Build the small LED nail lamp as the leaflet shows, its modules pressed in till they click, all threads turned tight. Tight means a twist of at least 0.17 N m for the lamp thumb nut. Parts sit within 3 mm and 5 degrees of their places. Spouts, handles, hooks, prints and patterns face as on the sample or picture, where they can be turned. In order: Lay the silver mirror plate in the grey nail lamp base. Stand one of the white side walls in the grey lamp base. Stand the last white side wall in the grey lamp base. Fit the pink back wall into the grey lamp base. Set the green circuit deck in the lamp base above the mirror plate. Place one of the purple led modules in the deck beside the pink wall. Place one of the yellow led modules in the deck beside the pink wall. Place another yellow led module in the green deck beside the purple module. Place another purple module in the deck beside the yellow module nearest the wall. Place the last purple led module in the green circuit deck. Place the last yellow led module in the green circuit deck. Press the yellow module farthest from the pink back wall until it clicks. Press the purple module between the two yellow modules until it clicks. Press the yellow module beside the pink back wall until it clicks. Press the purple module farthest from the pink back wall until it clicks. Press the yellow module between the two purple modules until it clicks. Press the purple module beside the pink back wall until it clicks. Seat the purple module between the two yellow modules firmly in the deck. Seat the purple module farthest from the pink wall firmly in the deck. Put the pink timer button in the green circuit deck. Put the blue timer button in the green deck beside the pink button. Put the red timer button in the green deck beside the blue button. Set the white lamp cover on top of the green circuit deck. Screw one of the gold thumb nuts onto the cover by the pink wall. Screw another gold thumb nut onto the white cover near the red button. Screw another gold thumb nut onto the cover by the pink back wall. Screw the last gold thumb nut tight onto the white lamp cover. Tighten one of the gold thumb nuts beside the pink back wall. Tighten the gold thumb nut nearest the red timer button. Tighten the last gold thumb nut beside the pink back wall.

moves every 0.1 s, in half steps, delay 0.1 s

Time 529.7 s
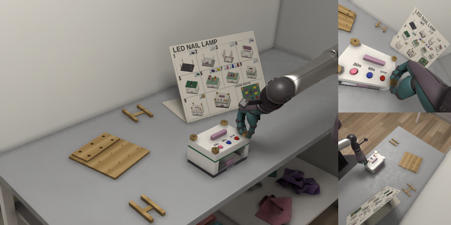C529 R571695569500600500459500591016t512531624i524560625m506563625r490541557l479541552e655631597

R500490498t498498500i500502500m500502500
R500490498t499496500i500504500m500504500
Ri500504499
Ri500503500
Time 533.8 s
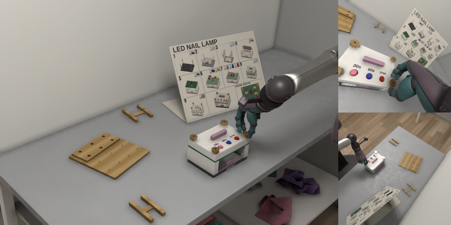C529 R571694569500600500459500591028t514525624i524568626m506568626r490540562l479539556e655632597

R502500500500478500500r500500502l500500502
R507500503498442500500r500500502e569454507
R509500504498408500500r500500502
R511500502498386500500l500501501e611402502
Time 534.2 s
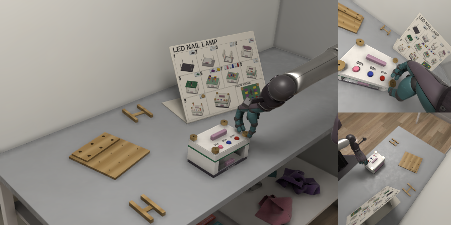C529 R571694569500600500445500583028t514525624i524568625m506568626r490540565l479539558e658629598

R508500500500398502500t501510500i500495500m500494500e587408499
R504504499500432502500e550446496
R502506500t500504500i500495500m500494500
Ri500499500m500499500
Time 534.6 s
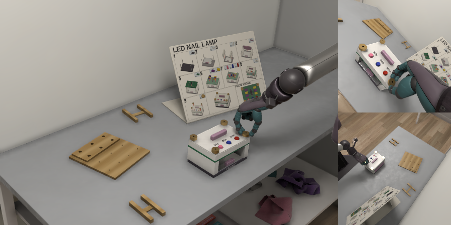C529 R572695569500600500412500547019t515530625i524565626m506564626r490540566l479539559e672615598

R502504498500504500500t501510497i499495499m500496498r500500499l500500499
R501504496500522500500t502521493i498491497m499492496r500500497l500500497
R499502494500542500500t503527490i498487496m499488495l501500497
R496502493500558500500r500500497e459568500
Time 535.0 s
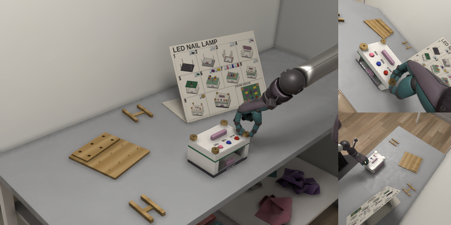C529 R572695569500600500413500550017t514532624i524564625m506563625r490540564l478539558e672616598

R494500493500568500500r500500497l501501498e445574499
R494500493500574500500t506525491l500500498e432576495
R495500495500572500500t509525490r500500497l500500498e429566494
R495500497500566500500r500500497l500500498
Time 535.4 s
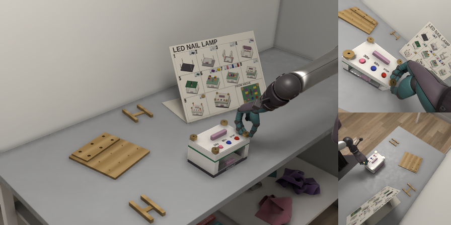C529 R572695569500600499432501574015t509532624i524562625m506562625r490540561l479540555e665626598

R497500496502550500500t514525491m500488495l500501498
hold
R499500496500516502500t517525491r499501498l500501498
hold
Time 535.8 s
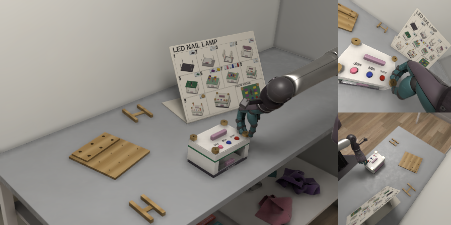C529 R571695569501600500456500590014t506533623i524561625m506563625r491540558l479541553e657633597

Rt519525490m499487494
R497500496500502500500r500502499l500501499
Rt519526490
hold
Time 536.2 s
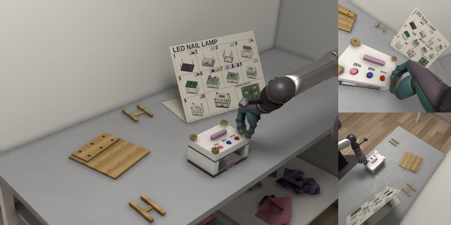C529 R571695569500600500459500591015t513532624i524561625m506563625r490542556l478542551e656633596

Rt509520494i498493498m500490496
R498496498t503507498i499498499m500496499
R498492498t499499500i500501500m500501500r500499500
R500490498t500497500i500503500m500503500
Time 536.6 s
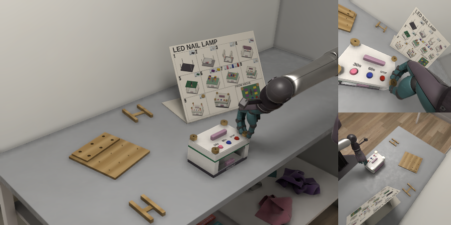C529 R571695569500600500459500591017t513530624i524561625m506564626r490542556l478542551e656633596

R500490498t501496500i500505500m500505500
hold
Rt501498500m500502500r500500501l500499501
Rt501499500i500502500r500499502l500500503
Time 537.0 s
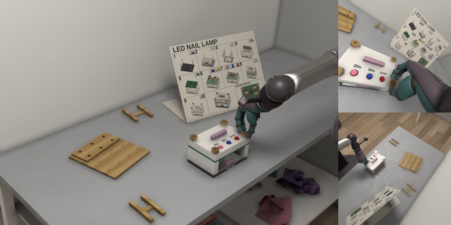C529 R571694569500600500459500591026t513526624i524566625m506569626r490541556l478542551e655633597

Rr500499506l500499503
Rt501500500r500499504l501498506
hold
R500488500500502500500r500501504l500500503e498504498
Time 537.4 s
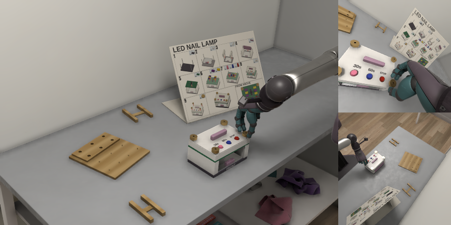C529 R571694569500600500459500591027t514526624i524567625m506569626r490540561l478540556e655633597

R494472501500506500500r500500504l500500502e490500500
R481460508500516500500r500501503e471500500
R463460518500530500500r500500502l501499502e444504497
R446470527500546500500e415498495
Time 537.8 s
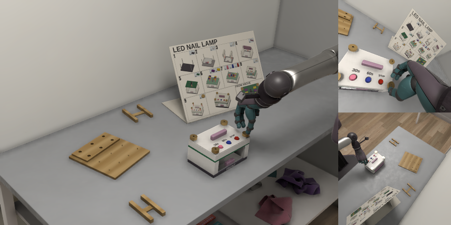C529 R569690570500600500464500593027t514526624i524567625m506569626r490541565l478540559e654633597

R435478531500558500500e393480493
R431482532500566500500e382458491
R430484528500568500500e379446486
R433486524502570500500e382442479
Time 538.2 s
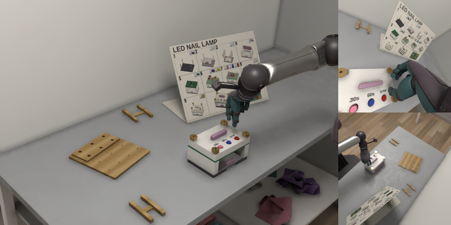C529 R559687575500600499495501600027t514526624i524567625m506569626r490540566l479539560e639631596

R437488521502570500500e389442474
R442492518502572500500e396444468
R446494515500572500500e398446461
R447494511500570500500e406450458
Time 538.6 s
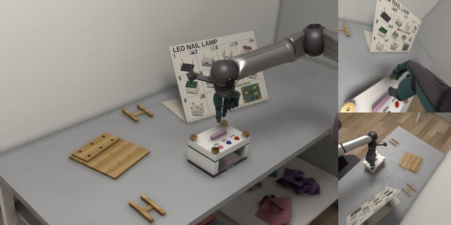C529 R549685578500600500534500594027t514526624i524567625m506569626r490540566l479539560e621621592

R451494508500570502500e416454456
R454494505500570502500e414458450
R458496502500570500500e420464447
R459498500500570500500e423468444
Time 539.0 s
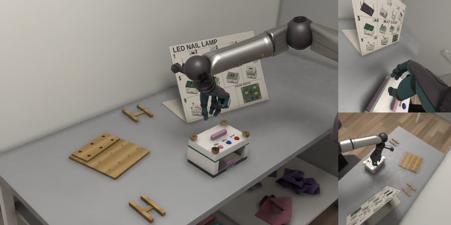C529 R540685580500600500567500574027t514526624i524567625m506569626r490540566l479539560e606614586

R463498497500570500500e429476443
R466498495500570502500
R470498492500570502500
R473500489500570500500
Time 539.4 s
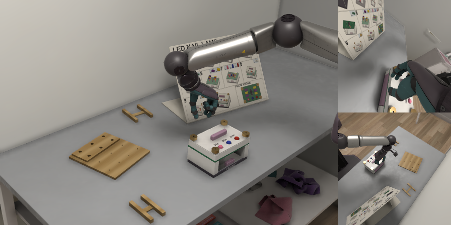C529 R534685579500600500588500547027t514526624i524567625m506569626r490540566l479539560e595609577

R474502485500570500500e445492440
R478502480500570500500e447494441
R478500480502570502500
R483500477500572502500
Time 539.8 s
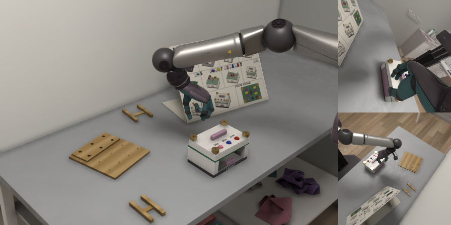C529 R529686577500600500600500505027t514526624i524567625m506569626r490540566l479539560e587610568

R489504474500572502500
R492506469500570500500
R495506464500570500500
R498508462498570500500
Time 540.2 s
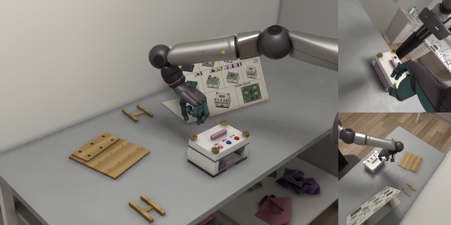C529 R527686573500600501595501470027t514526624i524567625m506569626r490540566l479539560e584614564

R502508459498570500500
R506510458498566502500
R510514457500560500500
R511516463500548500500
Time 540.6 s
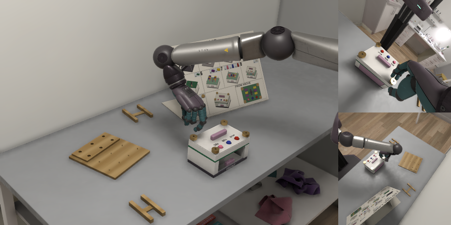C529 R526688567500600500577500436027t514526624i524567625m506569626r490540566l479539560e587616568

R510516469500536500500
R510514478498524500500
hold
hold
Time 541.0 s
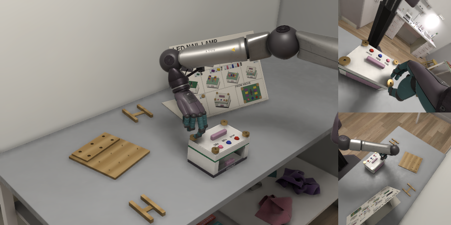C529 R528691561500600500560500420027t514526624i524567625m506569626r490540566l479539560e592617574

hold
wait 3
R504498501
R505498503
hold
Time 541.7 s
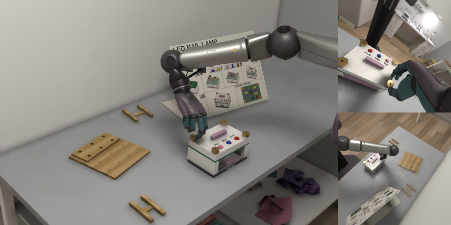C529 R528691561500600500558500419027t514526624i524567625m506569626r490540566l479539560e593618575

hold
hold
hold
R500508500500508500500
R498518500500514500500t501505500i500496500m501494499
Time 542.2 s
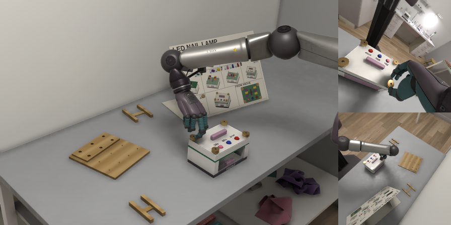C529 R528691561500600500558500419027t514526624i524567625m506569626r490540566l479539560e593618575

R498524500500514500500i500491500
R500520500i500494501m500495500
R502514500t500504500i500499500
R502508502500504502500t500504499i499498499m500498500
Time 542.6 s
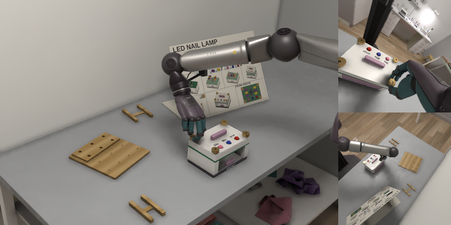C529 R527694561500600500553500415019t515529624i525563626m506564625r490540566l479539560e594620575

R502504502500518500500t501513496i498493497m500494497r500500498l500500498
R506500501500534500500t502522492i498487496m500489495r500500497
R509500502500554500500t503523491i498486495m499488494l501500497
R511500502500568502500t503523491m499488495r500500497
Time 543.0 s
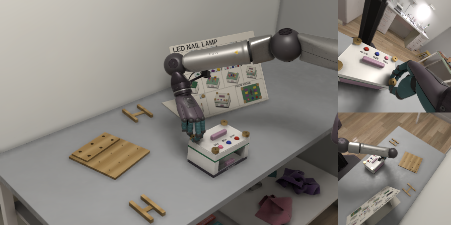C529 R527695562500600500543500410016t514531624i524562625m506563625r490540564l479539558e595620576

R511500502500578502500r500500497l501501497
R508498500500580500500t505523491i497488496
R508498498500576500500r500500497l500500498
R506498499500564500500t507523492l500500498
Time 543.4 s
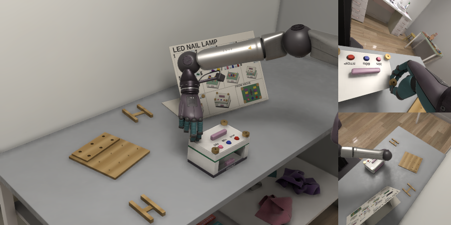C529 R528695562500600500503500400016t512532623i524561625m506563625r491540561l479540555e607620585

R506500499500544500500r499501497l500500498
hold
Rt508524491l500501498
hold
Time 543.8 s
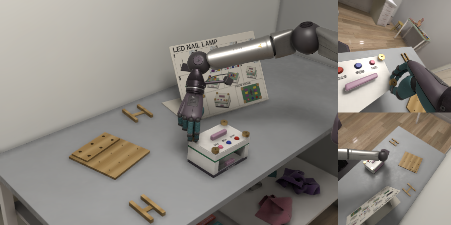C529 R528695561500600500480500402016t512531624i524561625m506563625r490541558l479540553e615619590

Rr500501499
hold
R506498501t504512497i499494499m500494498
R506494501500500500500t499500500i500499500m500499500r500499500
R506490501t500498500i500502500m500502500
R506490501t500496500i500504500m500504500
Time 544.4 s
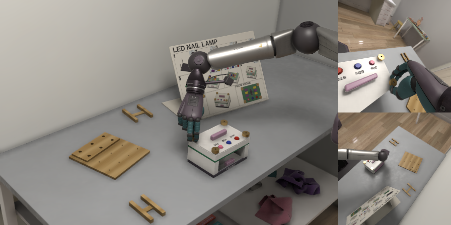C529 R528695561500600500479500402017t512531624i524562625m506564625r490542557l479541551e615619590

hold
hold
R502496500
Rt501499500i500501500m500499500r500500502l500499502
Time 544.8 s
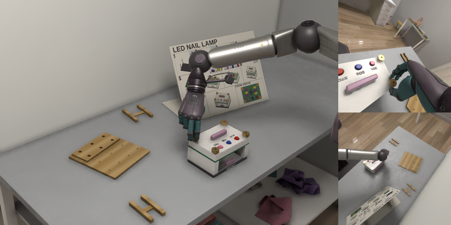C529 R529694562500600500479500402025t512527624i524566625m506568625r490541557l479541551e616618590

Rt502499500m501500500
Rt503499501i500502500r500500505l500499505
Rl500499503
hold
Rr500500502l501500502
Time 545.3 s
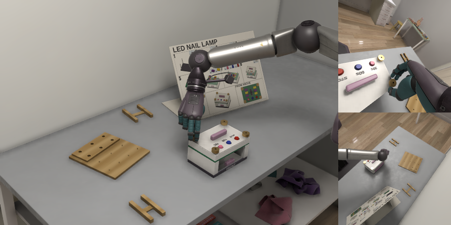C529 R529694562500600500479500402027t514526624i524567625m507568625r490541561l478539556e616618590

R502498498r500500502
Rr500500502
Rr500500502l500500502
Rr500500502
Rl500500502
hold
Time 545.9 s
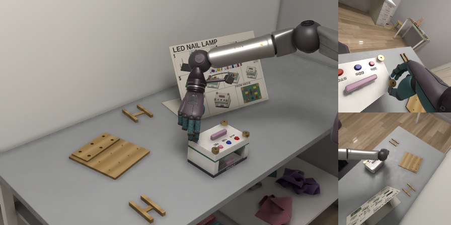C529 R528694561500600500479500402027t515526625i524568625m507568625r490541565l479539559e615618590

R502500500500494500500
R498500500500458500500
R494500501500416500500
R492500500500384500500
R495500497498376500500t500507500i500495500m500495500
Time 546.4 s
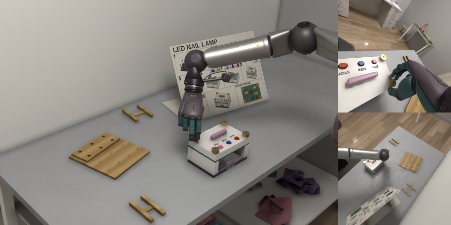C529 R528694562500600500490500401027t515526625i524568625m507568625r490541566l479539560e610619587

R499502496498406498500
R504506497i500494500m500495500
Rt500501500i499500500m500494500
Rt501507498i499496499m500498499
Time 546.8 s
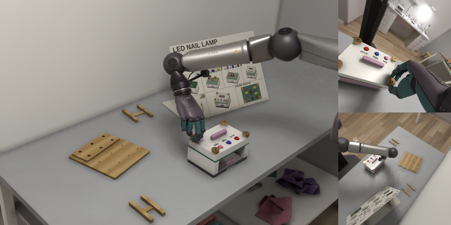C529 R527695561500600499550500413019t515530625i524565626m507564626r490541566l479539560e594620575

R504502501502514500500t502517494i498492497m499494497r500500498l500500498
R507502503502534500500t503526490i498487496m499490495r500500497l501500497
R511502502500556500500t503527490i498487496m499489495
R513500502500570500500r500500497l501501497
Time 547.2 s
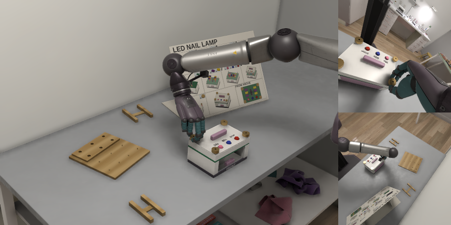C529 R527695562500600500547500412016t514532624i524564625m506562625r490541564l479539558e595620576

R512500500500580500500m500488495r500500497
R510500500500582500500t508526490l500500498
R508500498498576500500t511526490r500500497l500500498
R508500498498566500500
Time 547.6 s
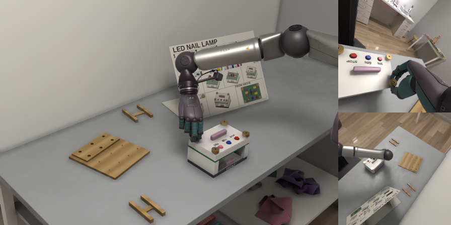C529 R528695562500600500515500401015t509532624i524562625m506563625r490541561l479540555e606620585

R508500498498546500500t513526490m499486494r500501497l500501498
hold
hold
Rt514526490r499501498l500501498
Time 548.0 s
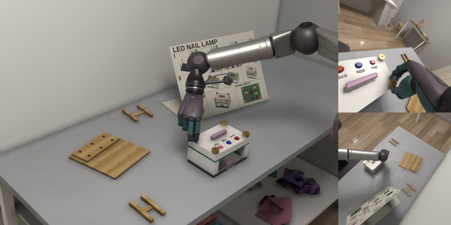C529 R528695562500600500482500402015t508533624i524561625m506564625r490541558l479540553e615619590

hold
hold
R506496499t508514496i499495498m500493497
R506492499t499500500i500499500m500499500r501500501l500499501
